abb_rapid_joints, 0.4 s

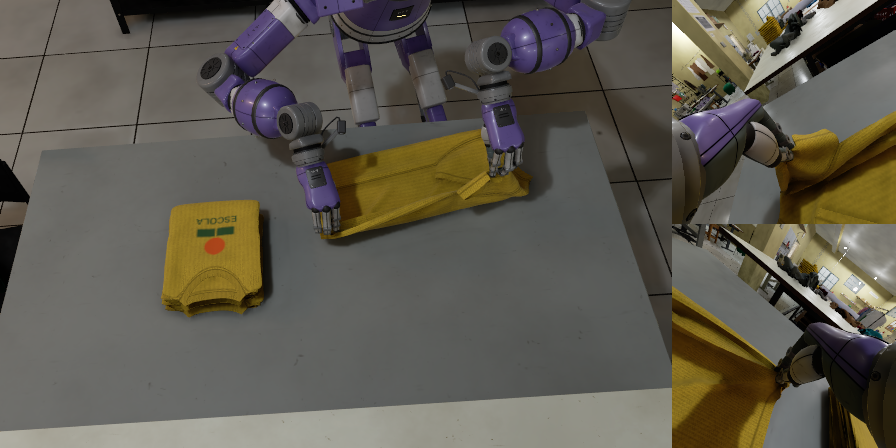R joints 58 62 -16 116 -137 65 -146, 571 -325 65, 23 0 -97, 97 0 23, 0, tips 14 42 125, 22 52 126, 3 50 126, -13 47 122. L joints 127 27 -85 108 48 -87 81, 587 13 137, 14 0 -99, -99 0 -14, 0, tips 15 -39 125, 22 -51 126, 5 -50 126, -13 -47 121. Torso joints 275. Base. Camera 1371 -465 1237, -56 10 -82, 26 96 -6
T_ROB_R: MoveAbsJ [58.0,61.8,-16.1,115.9,-137.0,65.4,-146.4], vmax, fine, tool0;
T_ROB_R: g_MoveTo 0.0;
T_ROB_R: Set_thumb [14.2,41.8,125.5];
T_ROB_R: Set_index [21.9,52.2,126.2];
T_ROB_R: Set_middle [2.7,49.6,125.8];
T_ROB_R: Set_ring [-12.7,47.0,121.9];
T_ROB_L: MoveAbsJ [127.1,26.9,-85.4,107.8,48.2,-86.8,80.5], vmax, fine, tool0;
T_ROB_L: g_MoveTo 0.0;
T_ROB_L: Set_thumb [15.2,-38.9,124.6];
T_ROB_L: Set_index [21.8,-51.3,126.0];
T_ROB_L: Set_middle [4.8,-49.9,125.5];
T_ROB_L: Set_ring [-12.6,-47.2,121.2];
Set_torso [274.9];
Set_base [0.0,0.0,0.0];

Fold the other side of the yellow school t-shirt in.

T_ROB_R: MoveAbsJ [49.3,63.7,-10.8,120.5,-140.8,61.0,-143.1], vmax, fine, tool0;
T_ROB_R: Set_thumb [21.7,87.9,97.3];
T_ROB_R: Set_index [18.2,23.6,111.4];
T_ROB_R: Set_middle [5.4,35.4,117.4];
T_ROB_L: MoveAbsJ [126.5,28.2,-85.0,116.9,48.5,-92.3,86.0], vmax, fine, tool0;
T_ROB_L: Set_thumb [21.3,-83.4,97.7];
T_ROB_L: Set_index [17.9,-21.8,109.8];
T_ROB_L: Set_middle [4.9,-36.3,117.6];
T_ROB_L: Set_ring [-12.6,-47.5,121.6];
